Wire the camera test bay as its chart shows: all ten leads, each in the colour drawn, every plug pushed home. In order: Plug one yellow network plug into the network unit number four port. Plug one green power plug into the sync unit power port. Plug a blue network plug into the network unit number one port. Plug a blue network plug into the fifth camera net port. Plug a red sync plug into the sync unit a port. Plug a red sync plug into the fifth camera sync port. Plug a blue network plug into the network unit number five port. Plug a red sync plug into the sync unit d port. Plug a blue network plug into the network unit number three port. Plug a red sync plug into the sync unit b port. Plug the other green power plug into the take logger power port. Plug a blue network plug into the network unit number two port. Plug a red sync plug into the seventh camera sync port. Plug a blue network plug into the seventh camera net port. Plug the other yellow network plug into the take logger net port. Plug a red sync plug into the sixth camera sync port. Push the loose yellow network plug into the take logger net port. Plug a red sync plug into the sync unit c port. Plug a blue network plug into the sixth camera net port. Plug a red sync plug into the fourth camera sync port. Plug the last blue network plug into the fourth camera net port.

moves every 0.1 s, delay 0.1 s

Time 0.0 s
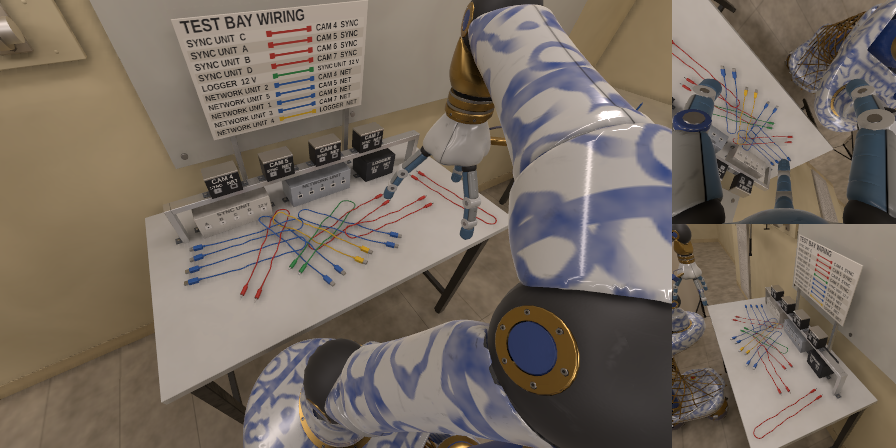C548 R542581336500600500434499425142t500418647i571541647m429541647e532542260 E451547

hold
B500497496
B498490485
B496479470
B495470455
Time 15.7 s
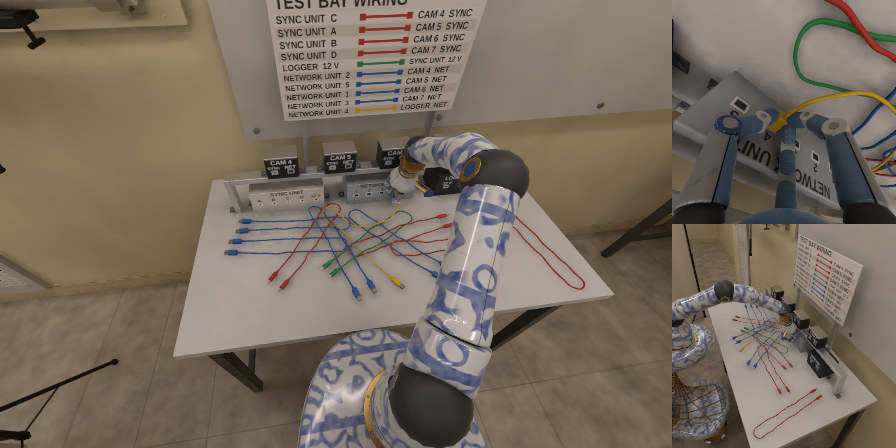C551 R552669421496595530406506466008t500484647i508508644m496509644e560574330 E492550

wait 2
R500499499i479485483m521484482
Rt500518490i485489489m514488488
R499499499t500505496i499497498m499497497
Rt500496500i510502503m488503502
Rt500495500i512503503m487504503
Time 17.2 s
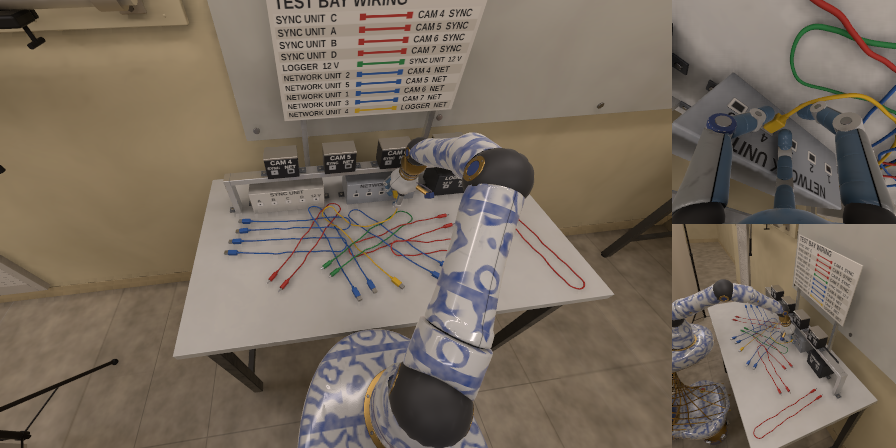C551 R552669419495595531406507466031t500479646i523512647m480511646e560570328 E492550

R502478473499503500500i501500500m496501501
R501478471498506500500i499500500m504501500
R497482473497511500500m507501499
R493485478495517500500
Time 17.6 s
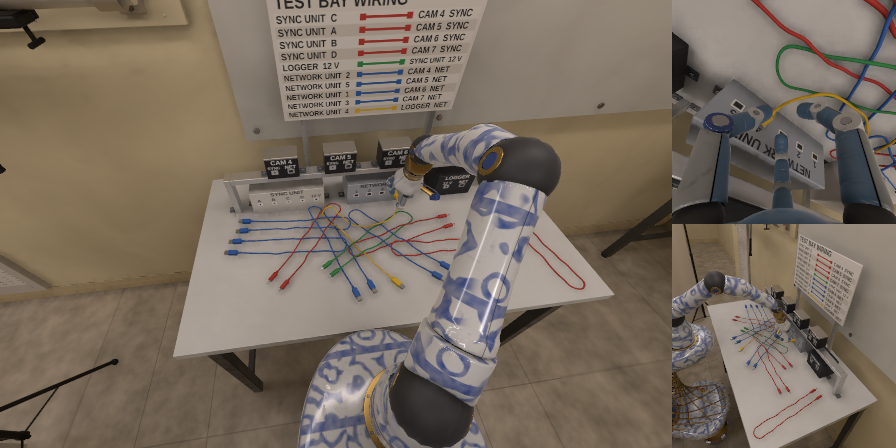C551 R553660408498595530404506472036t500476647i523512647m475512647e558559319 E492550

R489490483493524501500
R486494487492528501500i499500500
R484496490493531501500
R484496491493532502500
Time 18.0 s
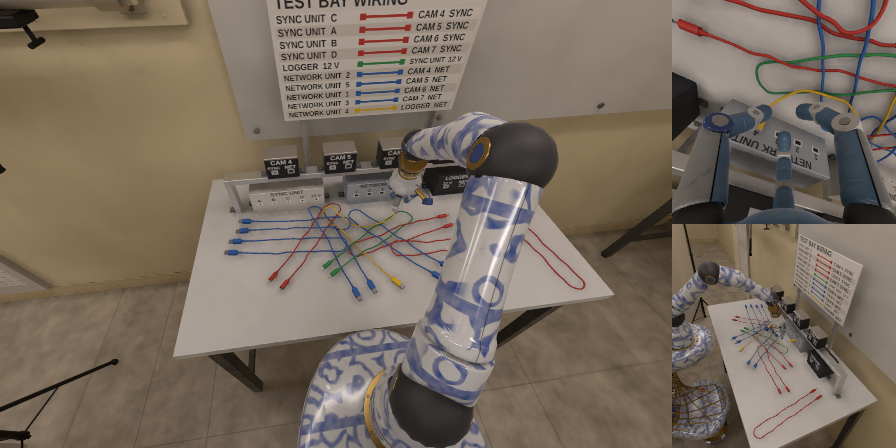C551 R549657402504597522400504501033t500476647i522512647m479513647e551555318 E492550

R484497491493532503500e486502506
R485498491494532504500e489503506
R486498491495532504500
R486497490495532504500
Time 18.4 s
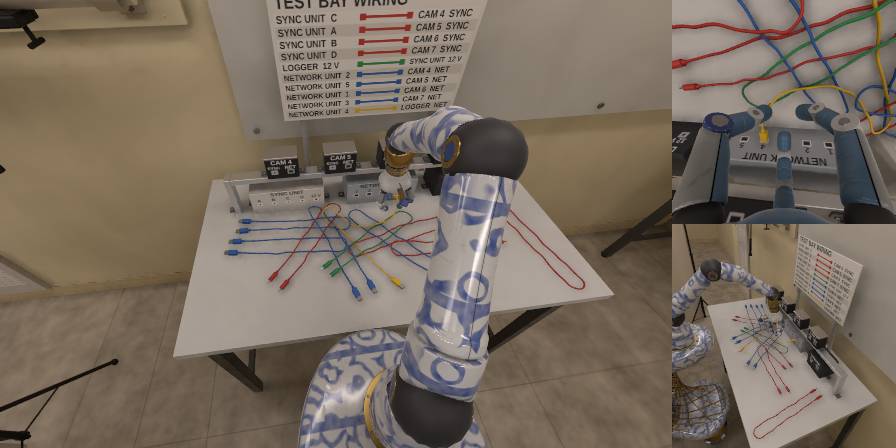C551 R542656397508599509414502550033t500476647i521512647m479513647e542555320 E492550

R486498490496532505500
R486499490497532505500
R486498489498532505500
R486498488498532504500
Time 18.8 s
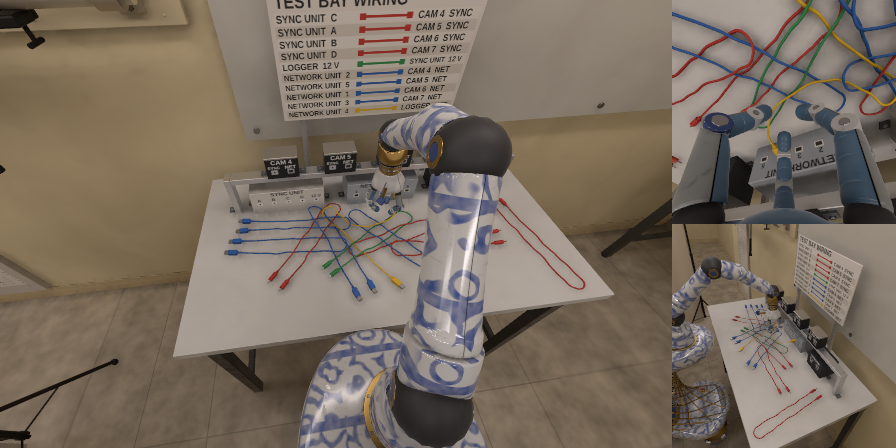C551 R536655393504600502445501584033t500476647i521512647m479513647e538554320 E492550

R487499488499532504500
R487499488500532504500
R487499488500533503500
R486499487500533502500
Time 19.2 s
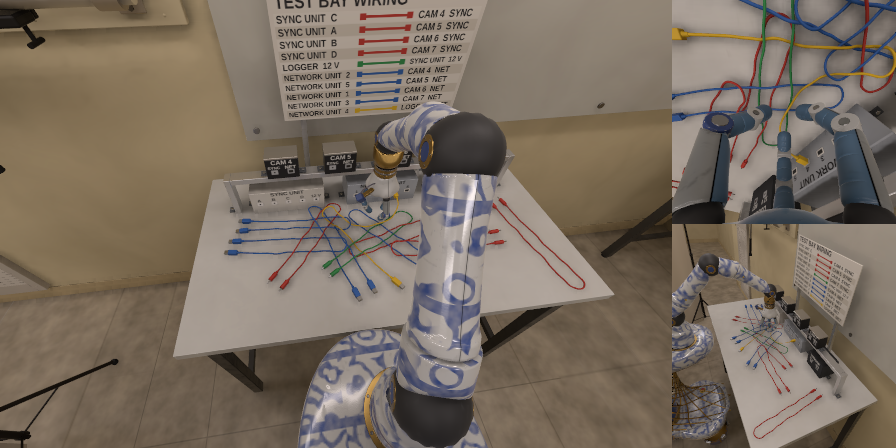C551 R530654388499600501489499599033t500476647i521512647m479513647e534551317 E492550

R486500487500533502500
R486500487500532502500
R486500487500532501500
R485500487500533500500
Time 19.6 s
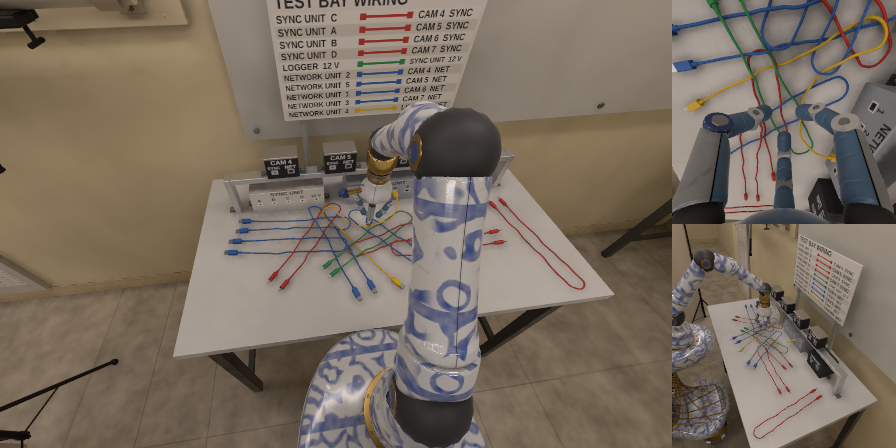C551 R524654383497600502536499593033t500476647i521512647m479513647e529548312 E492550

R485500487499533500500
R486500487499532499500
R486501487499533499500
R485501486498533499500
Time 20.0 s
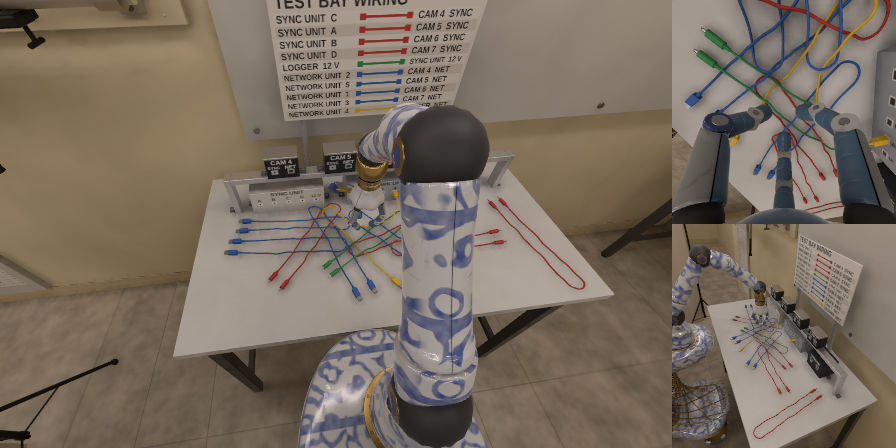C551 R517655377499600502575499566033t500476647i521512647m479513647e523546309 E492550

R485501486497533500500
R484501487497532500500
R484502487497532500500
R485502486496532500500
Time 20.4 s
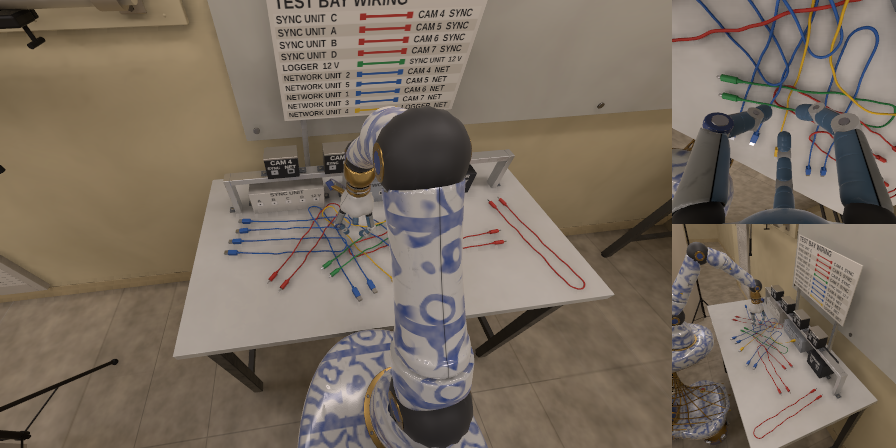C551 R511655372500600499597501525033t500476647i521512647m479513647e518545306 E492550

R485502486495533500500
R485503487495533501500
R485504487496532502500
R485504487496532503500
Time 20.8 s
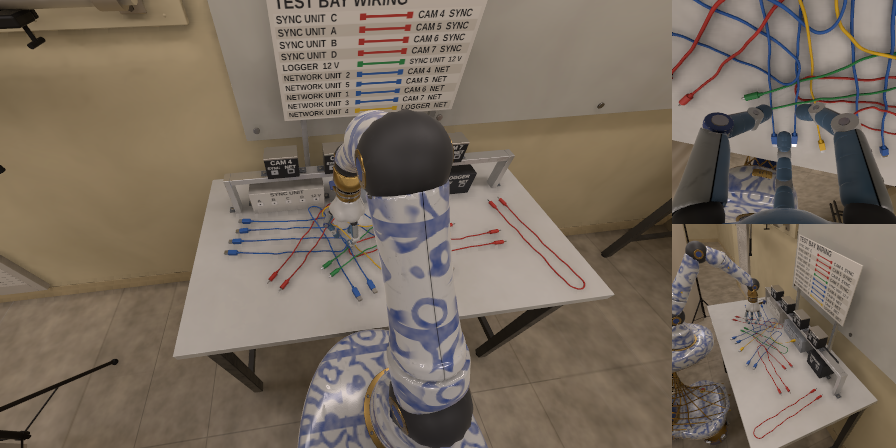C551 R505656366497600493597501478033t500476647i521512647m479513647e514545305 E492550

R486507487497529503500
R488511489497524502500
R490515492498517502500
R493517494499512501500
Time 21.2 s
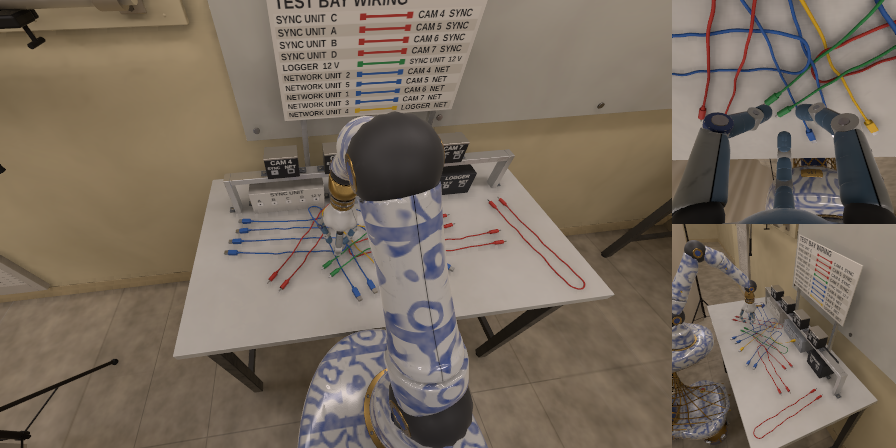C551 R499660361491599491582503442033t500476647i521512647m479513647e511546305 E492550

R496515496499506501500
R498511498
R499506500
R500502500
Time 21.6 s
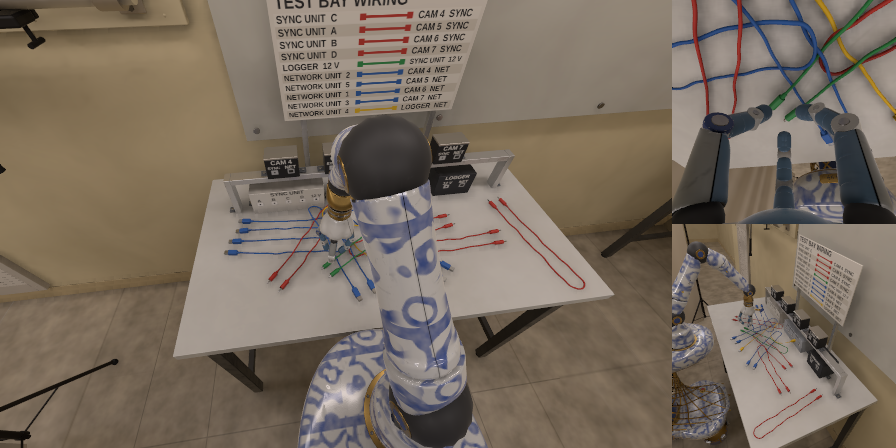C551 R497666360489599491577503436033t500476647i521512647m479513647e510548307 E492550

hold
hold
R498510498501499499500
R496520496502497499500
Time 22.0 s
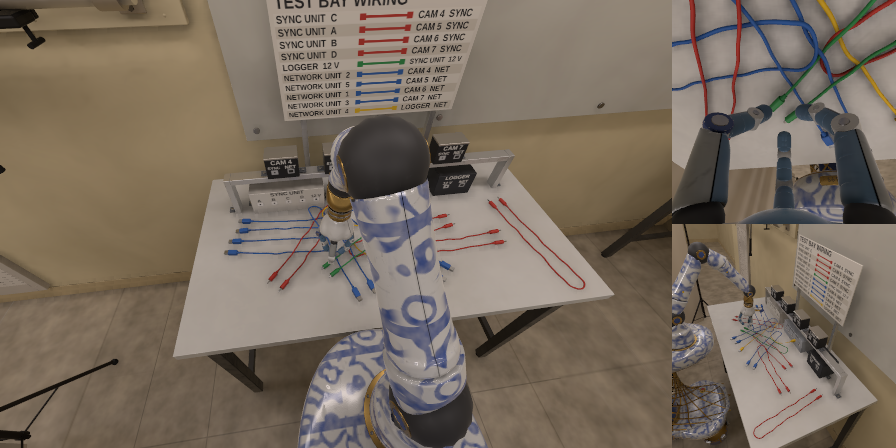C551 R497667360489599491577503436033t500476647i521512647m479513647e510548308 E492550

R495523496501497499500
R497520496501498499500
R498515497e498506507
R498511498501499499500e500504506
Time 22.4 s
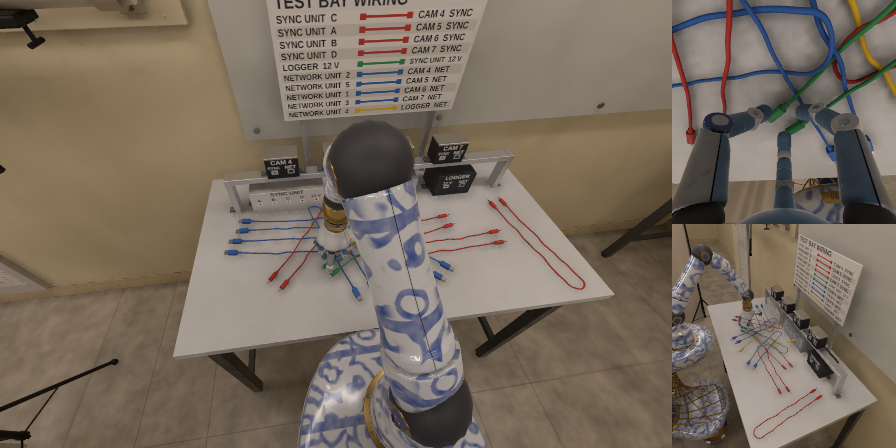C551 R495676358491599492579502439033t500476647i521512647m479513647e508551311 E492550

R499508499e500503505
R499505500t500503500i497498500m502498500e499503503
R500504500t500505500i495497500m504497500e499502502
Rt500505500m504497500
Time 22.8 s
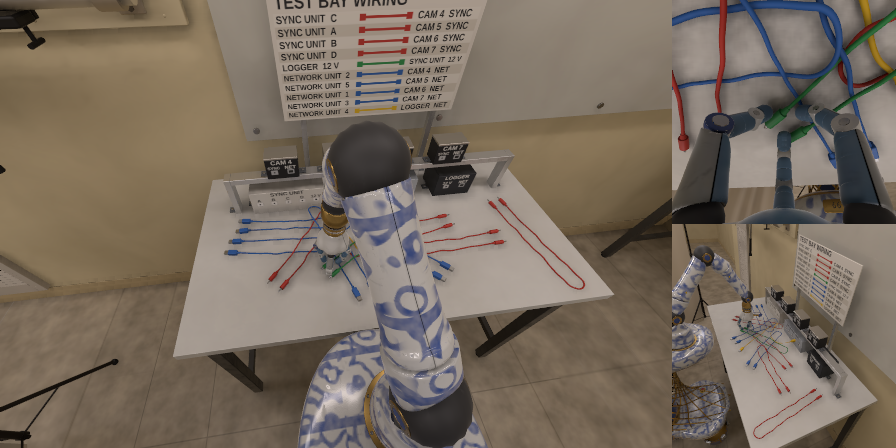C551 R495678358492599493580502439028t500478647i519511646m480511647e507552313 E492550

R499505499t500505500i501500500m505498500
R498506498t500505500m505498500
R498507498t500505500m505498500
R498507499t500505500i502501501m505497500
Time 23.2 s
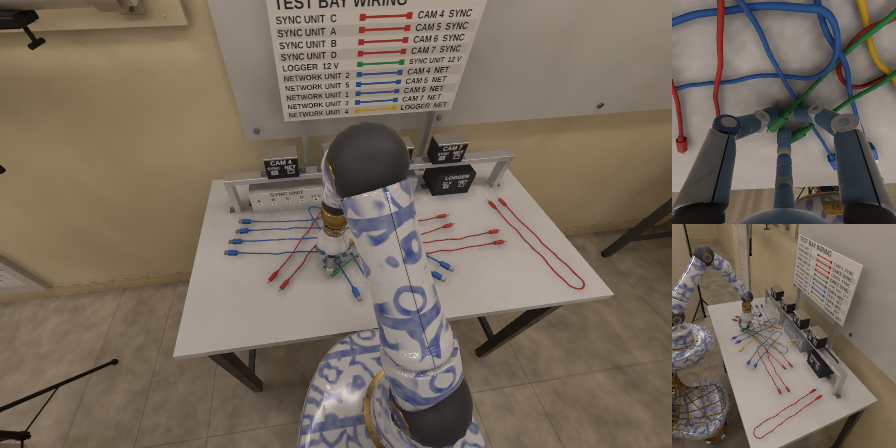C551 R495679358493600494580502439020t500484647i519511645m486509647e507552313 E492550

Rt500501500i503501502m501499500
Rt500506497i495497499m508495496
Rt500512494i488492496m515490491
Rt500516491i483489492m519487487
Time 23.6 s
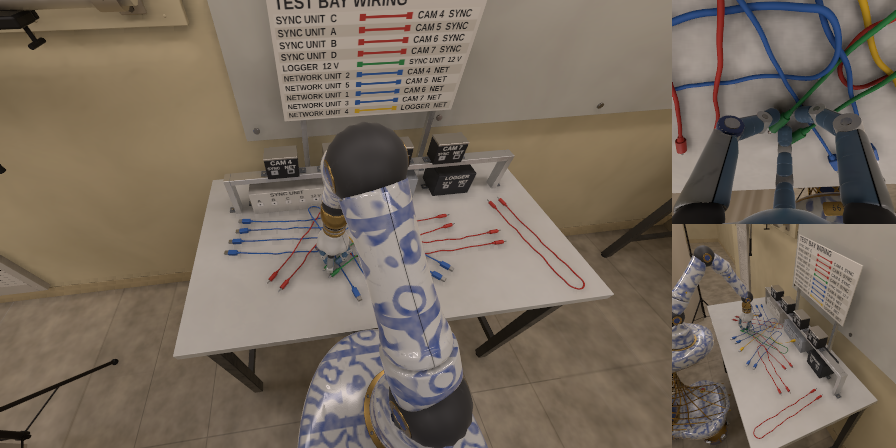C551 R495679359493600494580502439017t500487646i518511644m488509647e506552313 E492550

Rt500514492
Ri489492495m516488489
Rt500513493i492493496
hold
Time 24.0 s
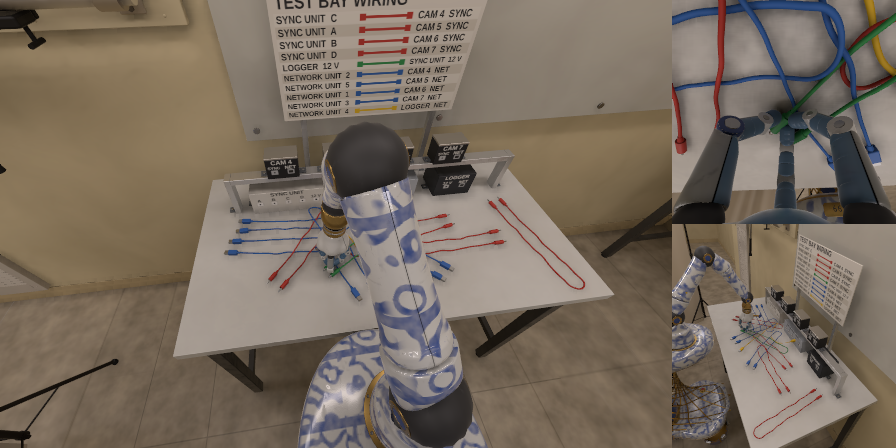C551 R495679358492599493579502439009t500488645i510509642m493509645e507553313 E492550

Rt500516492i490491494m516486488
R499503499t500518490i487489492m519484485
R499502499t500519489i486489491m519483484
R499501499
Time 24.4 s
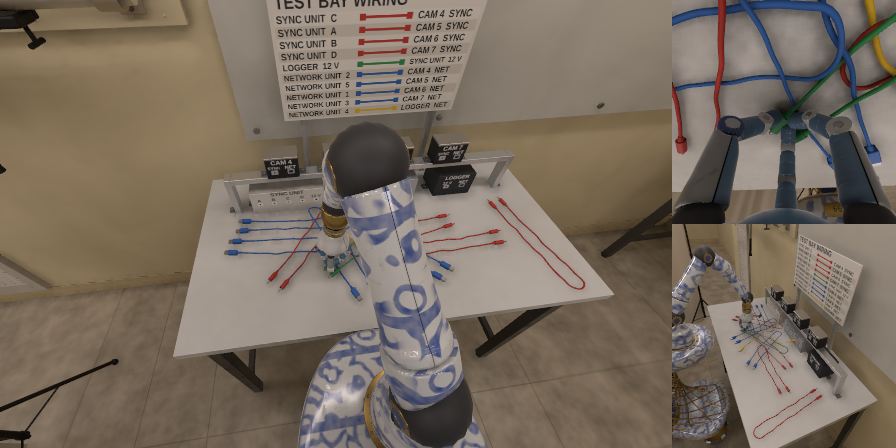C551 R495679358492599493579502439007t500488645i509508642m495509644e507553313 E492550

hold
R500501499
hold
hold
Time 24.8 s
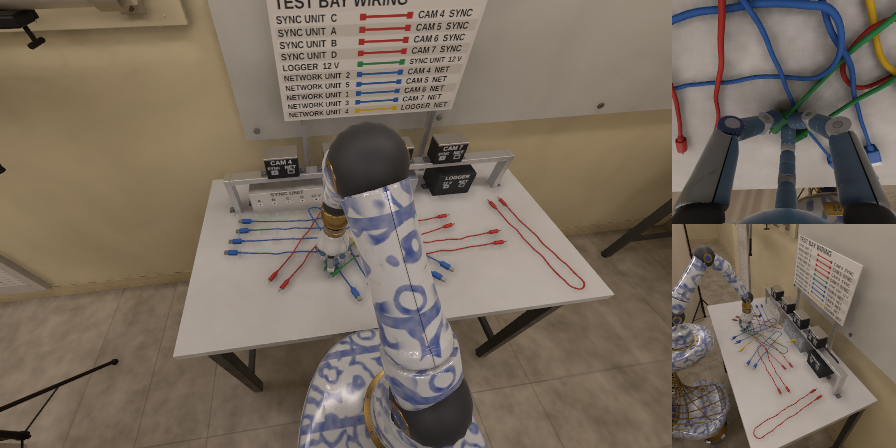C551 R495679358492599493580502439007t500488645i509508642m496509643e507553313 E492550

R499489499
R499477500500499500500
R500474501500494500500
R500478504499489500500
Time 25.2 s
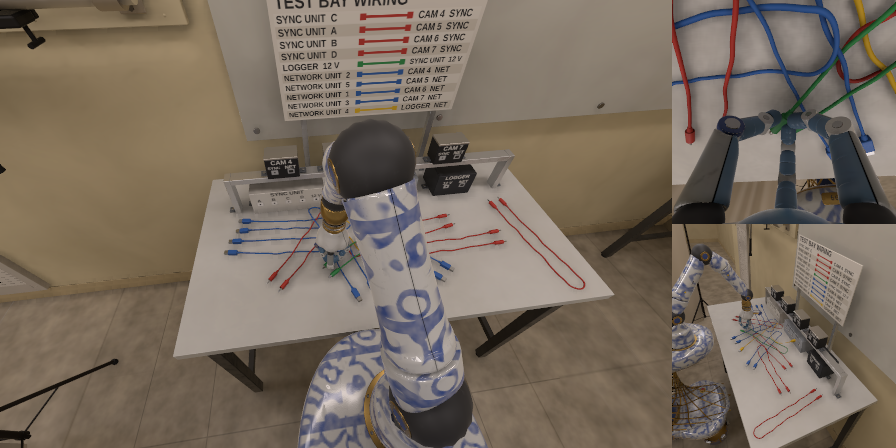C551 R495673358492599493580503441007t500488645i509508642m496509643e508550310 E492550

R500485507499483501500
R499490509499477501500
R499494510499471500500
R499497511499469500500
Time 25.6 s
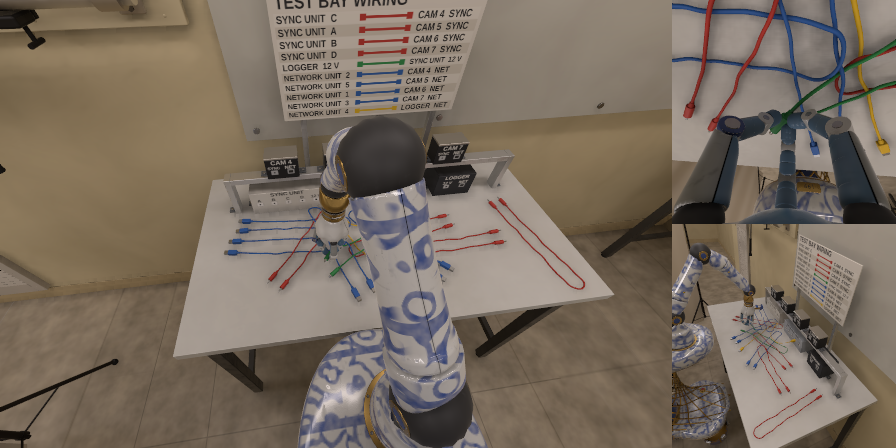C551 R495667361494599489596502471007t500488645i509508642m496509643e510549310 E492550

R499498511499468501500
R498499511499467501500
R498498511499467500500
R497499511499468499500
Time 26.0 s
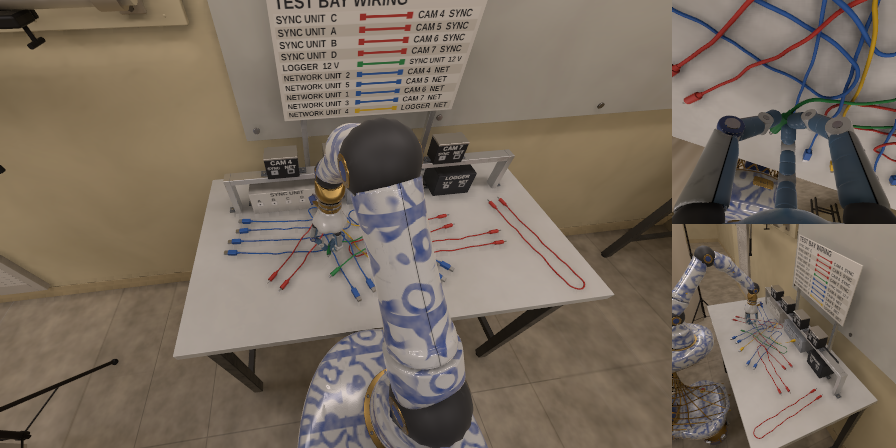C551 R494666366499599486598503518007t500488645i509508642m496509643e511552314 E492550

R498498511499468500500
R497499510499468500500
R497499510499468499500
R497499510499468499500
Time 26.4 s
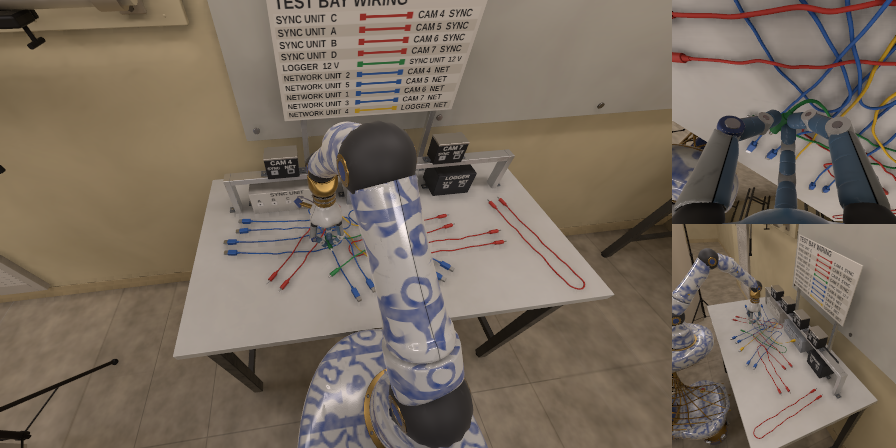C551 R493666370507599486580503560007t500488645i509508642m496509643e510555318 E492550

R497499510499468499500
R497499510499468499500
R496499510499467499500
R497499510500467499500
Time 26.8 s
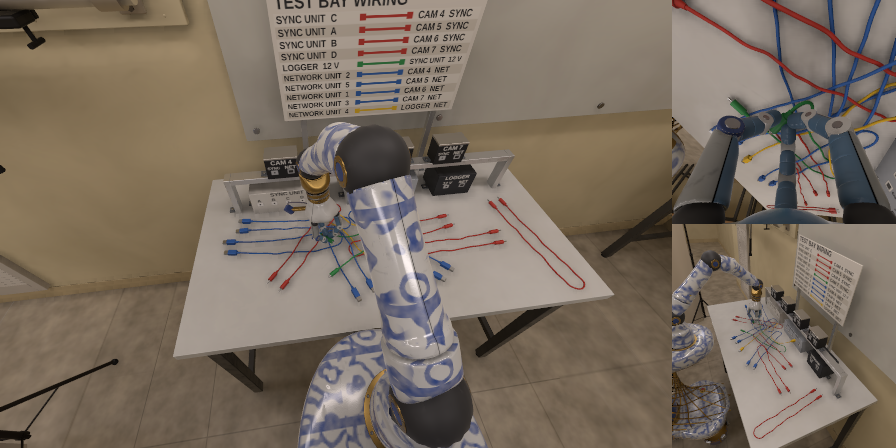C551 R493665374513598488550504587007t500488645i509508642m496509643e510557320 E492550

R497499509500467499500
R497499508500468499500
R496499508500468499500
R497499508500468499500
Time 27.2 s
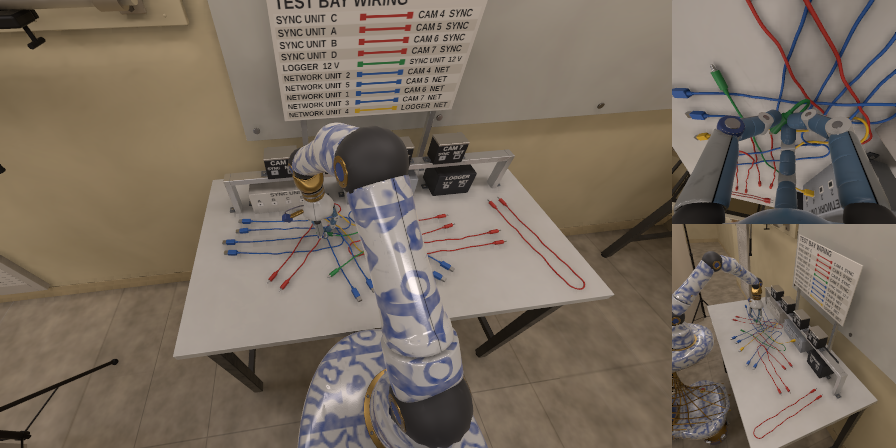C551 R492665378519598495504504600007t500488645i509508642m496509643e510558321 E492550

R497499508500468499500
R497500508500468499500
R498500507501467499500
R497500507501467499500
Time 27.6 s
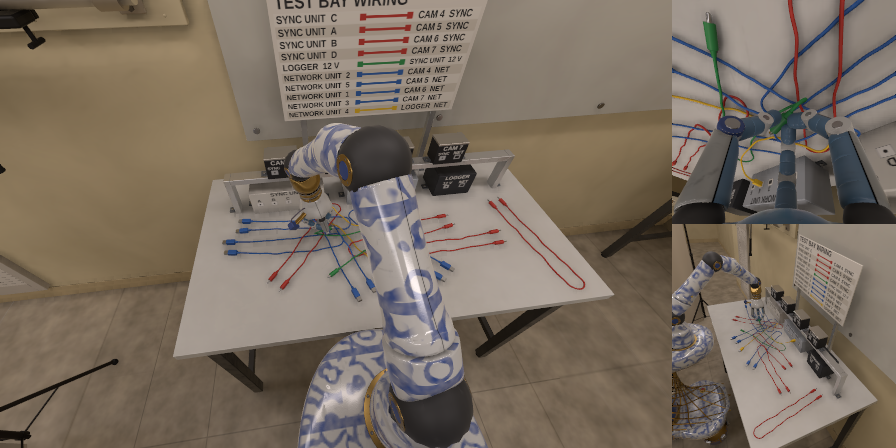C551 R490665382520598506453504588007t500488645i509508642m496509643e511558321 E492550

R498499507501468499500
R498499507501468499500e511498501
R499500507501468499500
R499500507501468499500i486489490m515483486
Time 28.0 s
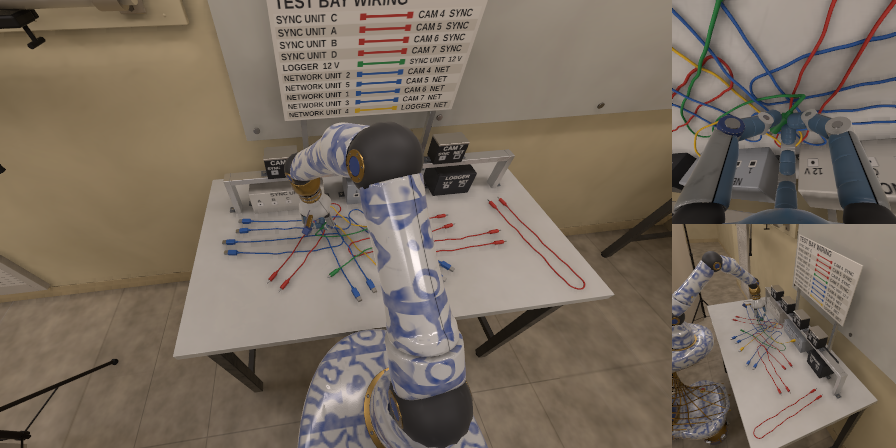C551 R490665385517597514422505562007t500488645i509508642m496509643e514557321 E492550

R499500507501468500500
R500500507501467500500
R500500507502467500500
R500501507502468500500
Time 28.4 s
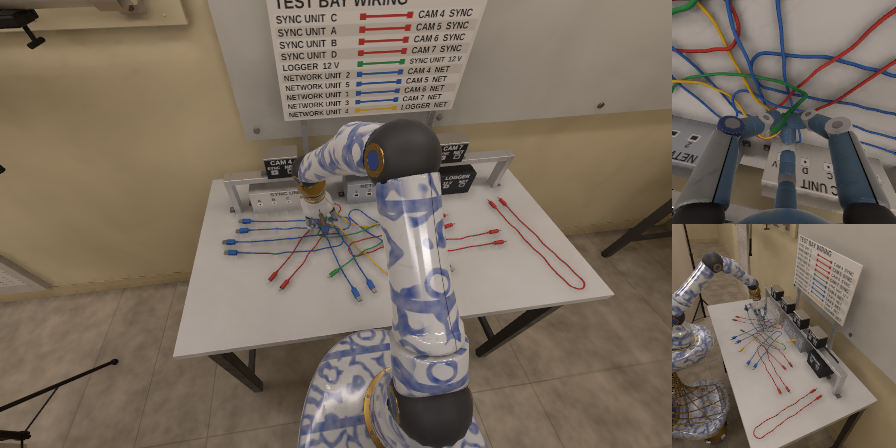C551 R489665388509597522402505519006t500488645i509508642m496509643e519556321 E492550

R500502509501470500500
R500503511501473500500
R499506515501478500500
R498508519501485500500
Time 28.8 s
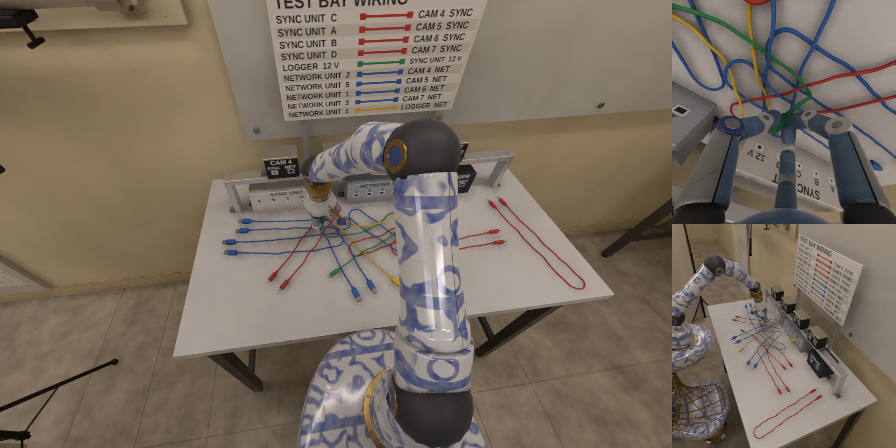C551 R489666394499597526403505475006t500488645i508508642m496509643e527558324 E492550

R497510522501492500500
R497510521501496500500t500517490i490490492m513484488
R498508516t500515492i492491494m510485491
R499506511t500513493i494493495m508486492
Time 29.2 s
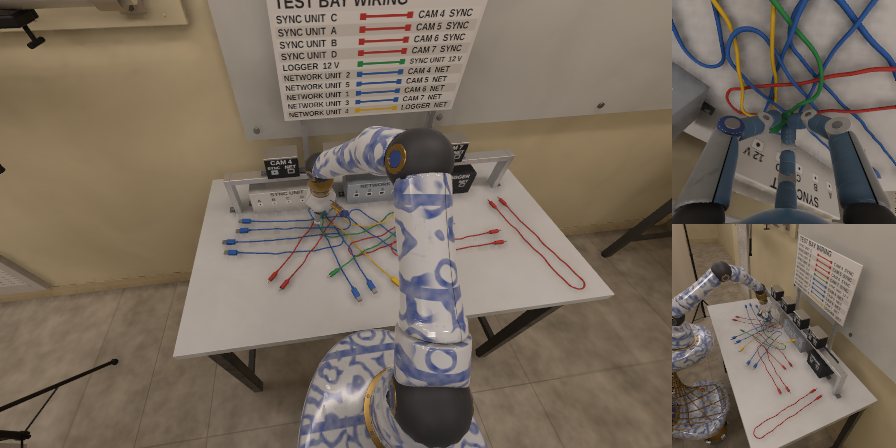C551 R488670402497597526406506467007t500488645i509508642m496509644e528565330 E492550

Rt500515492i493492494m509485491
hold
Ri493492495
hold
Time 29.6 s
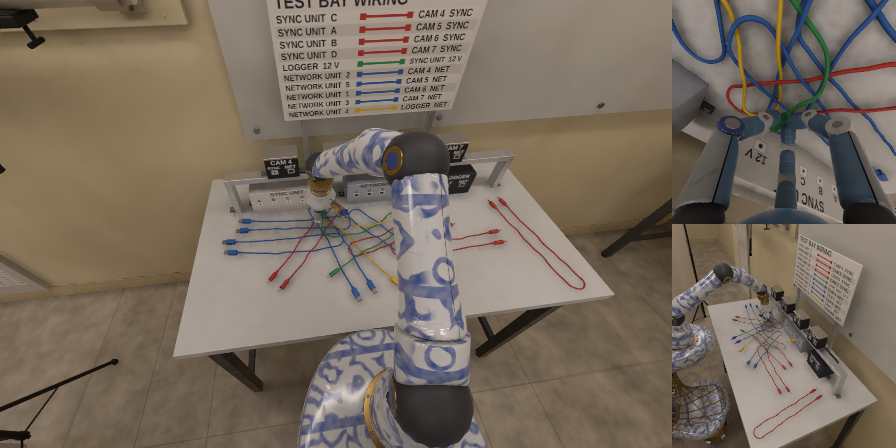C551 R487671403497596526406506467007t500487646i509508642m496509644e528566331 E492550

hold
hold
hold
hold
